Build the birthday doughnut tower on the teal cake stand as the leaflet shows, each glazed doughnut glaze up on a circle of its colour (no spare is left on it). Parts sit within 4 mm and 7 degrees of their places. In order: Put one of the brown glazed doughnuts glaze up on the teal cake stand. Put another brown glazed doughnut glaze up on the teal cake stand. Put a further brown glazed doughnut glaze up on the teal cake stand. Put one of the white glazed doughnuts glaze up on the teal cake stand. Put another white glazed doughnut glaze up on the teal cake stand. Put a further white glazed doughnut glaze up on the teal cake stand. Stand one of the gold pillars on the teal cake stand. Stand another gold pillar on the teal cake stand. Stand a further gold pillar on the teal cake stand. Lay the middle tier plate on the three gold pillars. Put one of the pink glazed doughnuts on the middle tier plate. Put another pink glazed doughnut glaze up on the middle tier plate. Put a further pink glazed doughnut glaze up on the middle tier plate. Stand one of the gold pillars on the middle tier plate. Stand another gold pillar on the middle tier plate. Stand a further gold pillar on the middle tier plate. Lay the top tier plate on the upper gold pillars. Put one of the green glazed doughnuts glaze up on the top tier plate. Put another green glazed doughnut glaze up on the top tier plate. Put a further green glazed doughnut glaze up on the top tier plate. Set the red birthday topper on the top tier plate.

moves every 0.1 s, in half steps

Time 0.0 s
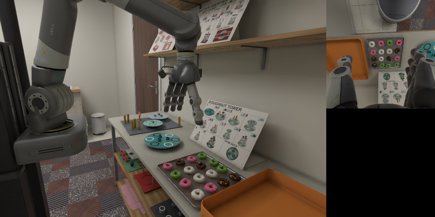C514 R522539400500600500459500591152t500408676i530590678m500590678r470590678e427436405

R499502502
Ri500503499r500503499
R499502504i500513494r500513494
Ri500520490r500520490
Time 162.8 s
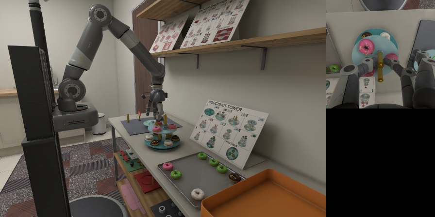C514 R492577505498600503458496591013t500480675i530594676m500516677r470594676e423442485

R500514500
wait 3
Rt500506498m500490496
Rt500502499m500497499
Rt500499500m500501500
Rt500498500m500502500
Rt500497500m500503500
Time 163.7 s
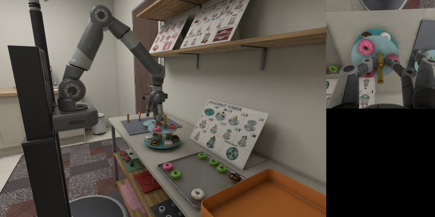C514 R492578506498600503458496591015t500479675i530594676m500518678r470594676e424442485

Rt500495500m500504500
Rt500491500i500514493m500509500r500514493
Ri500517491r500517491
Ri500517490m500506500r500521488
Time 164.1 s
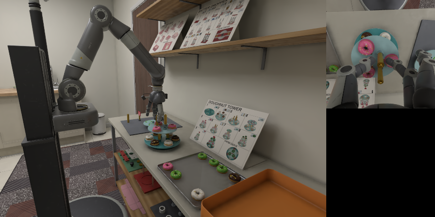C514 R492578506498600503458496591030t500472675i530605671m500525678r470605671e424442485

Ri500516489r500515490
R500500500i500514490r500512491
R500486500i500510492r500508493
R499468502i500505495r500506495
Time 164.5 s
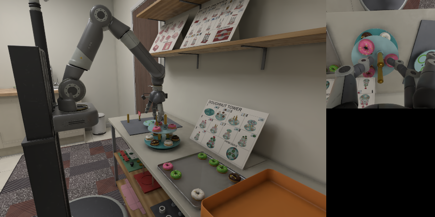C514 R492577506498600503458496591035t500470675i530621660m500528678r470620661e423441485

R495452506
R488448516499502502500i500502498
R471458541499506502500t500500501
R456472567500510500500
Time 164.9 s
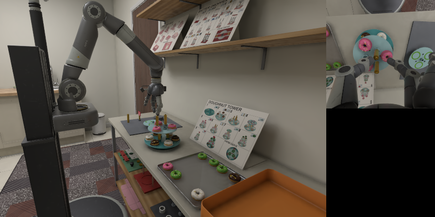C514 R489566510498600503460496592035t500469675i530624657m500528678r470625657e416438483

R444488583500514500500
R437500588499516502500
R436508590499516502500
R439512589500518500500
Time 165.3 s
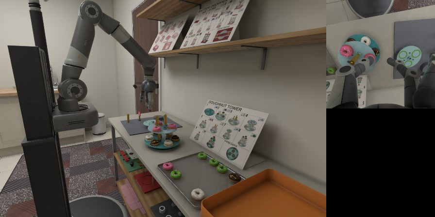C514 R476564529498600503471497596035t500469676i530625656m500528678r470625657e410437486

R439516589500518500500
R439518589500516500500
R439520589500516500500
R437522588500516500500
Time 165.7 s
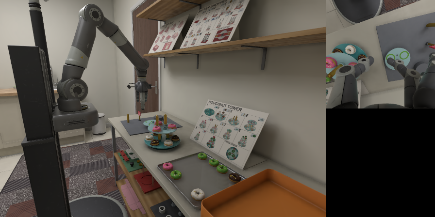C514 R464567546499600502483498598035t500469676i530625656m500528678r470625657e409438493

R437524588500518500500
R438526586500518500500e488514549
R440526588500516500500
R438528586501516498500
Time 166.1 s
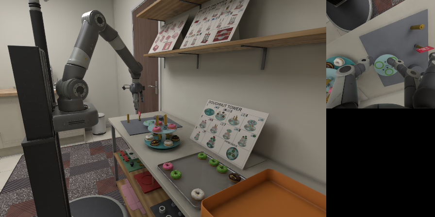C514 R449573569499600500498500600035t500469676i530625656m500528678r470625657e407442504

R440532585501516498500
R440532585502516501500
R441534586502516501500
R441536583500516500500
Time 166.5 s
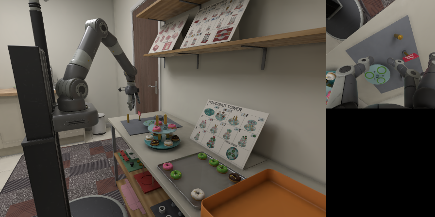C514 R436580588500600500511500599035t500469676i530625656m500528678r470625657e405449518

R445538578500514500500
R451540571503510500500
R467536550503506500500
R481528528
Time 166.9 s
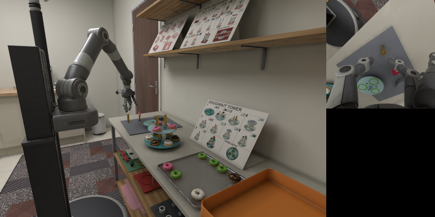C514 R425588603500600499520501598035t500469676i530625656m500528678r470625657e402457530

R491516511
R499506502
hold
hold
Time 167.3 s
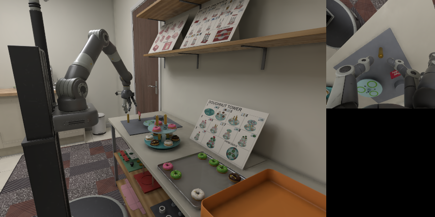C514 R424590604500600500520500598035t500469676i530625656m500528678r470625657e402458531

R502516501
R502532501
R503546500
R503550500
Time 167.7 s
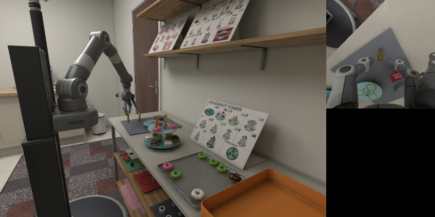C514 R424594604500600500520500598035t500469676i530625656m500528678r470625657e403461534

R500546500
R500536500
R500520500
hold
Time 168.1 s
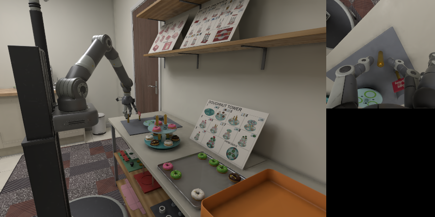C514 R424603604500600500520500598035t500469676i530625656m500528678r470625657e404465538

hold
Rt500505500m500497500
Rt500513500m500489500
hold
Rt500511500m500489500
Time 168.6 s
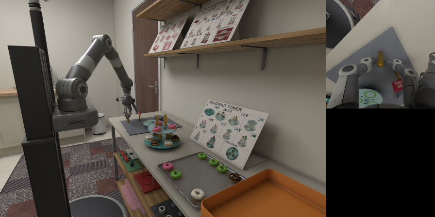C514 R424603604500600500520500598019t500478676i530625656m500520678r470625657e404465537

Rt500504499i500499501m500496499r500499501
Rt500506497i500496504m500491496r500494505
Rt500509496i500493506m500486494r500493506
Ri500493506r500492506
